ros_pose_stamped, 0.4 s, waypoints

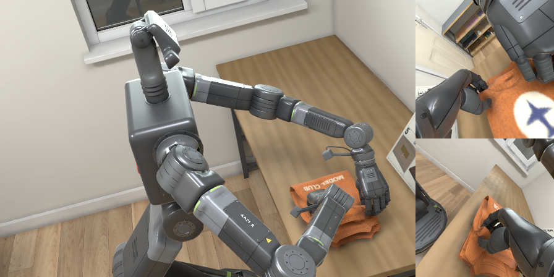R 359 -131 67, 0 9 -100, 1 100 9, 21, tips 15 31 124, 21 68 125, 4 67 125, -13 63 122, -27 65 110. L 509 -135 67, 0 9 -100, 1 100 9, 19, tips 15 -33 124, 21 -68 125, 4 -67 125, -12 -63 122, -27 -65 109. Base. Camera 57 -1112 1174, 3 81 -59, 97 -17 -19
right_pose: {position: {x: 0.3585, y: -0.1312, z: 0.0666}, orientation: {x: -0.003, y: -0.999, z: -0.046, w: 0.001}}
right_gripper: {position: 0.0213}
right_thumb: {thumb_x: 0.0152, thumb_y: 0.0310, thumb_z: 0.1239}
right_index: {index_x: 0.0212, index_y: 0.0678, index_z: 0.1254}
right_middle: {middle_x: 0.0041, middle_y: 0.0668, middle_z: 0.1250}
right_ring: {ring_x: -0.0127, ring_y: 0.0633, ring_z: 0.1220}
right_little: {little_x: -0.0271, little_y: 0.0649, little_z: 0.1095}
left_pose: {position: {x: 0.5091, y: -0.1352, z: 0.0675}, orientation: {x: -0.004, y: -0.999, z: -0.043, w: 0.002}}
left_gripper: {position: 0.0194}
left_thumb: {thumb_x: 0.0155, thumb_y: -0.0327, thumb_z: 0.1237}
left_index: {index_x: 0.0213, index_y: -0.0676, index_z: 0.1253}
left_middle: {middle_x: 0.0041, middle_y: -0.0667, middle_z: 0.1253}
left_ring: {ring_x: -0.0123, ring_y: -0.0627, ring_z: 0.1218}
left_little: {little_x: -0.0274, little_y: -0.0646, little_z: 0.1091}
base: {forward: 0.0000, left: 0.0000, turn_left: 0.000}

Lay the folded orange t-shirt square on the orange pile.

right_pose: {position: {x: 0.3586, y: -0.1318, z: 0.0627}, orientation: {x: -0.002, y: -0.998, z: -0.064, w: -0.002}}
right_gripper: {position: 0.0221}
right_thumb: {thumb_x: 0.0152, thumb_y: 0.0300, thumb_z: 0.1239}
right_middle: {middle_x: 0.0041, middle_y: 0.0674, middle_z: 0.1252}
right_ring: {ring_x: -0.0126, ring_y: 0.0622, ring_z: 0.1217}
right_little: {little_x: -0.0270, little_y: 0.0647, little_z: 0.1095}
left_pose: {position: {x: 0.5089, y: -0.1348, z: 0.0621}, orientation: {x: -0.004, y: -0.998, z: -0.065, w: 0.002}}
left_gripper: {position: 0.0204}
left_thumb: {thumb_x: 0.0154, thumb_y: -0.0314, thumb_z: 0.1242}
left_index: {index_x: 0.0213, index_y: -0.0668, index_z: 0.1255}
left_middle: {middle_x: 0.0041, middle_y: -0.0665, middle_z: 0.1255}
left_ring: {ring_x: -0.0123, ring_y: -0.0625, ring_z: 0.1218}
left_little: {little_x: -0.0274, little_y: -0.0636, little_z: 0.1091}
base: {forward: 0.0000, left: 0.0002, turn_left: 0.000}
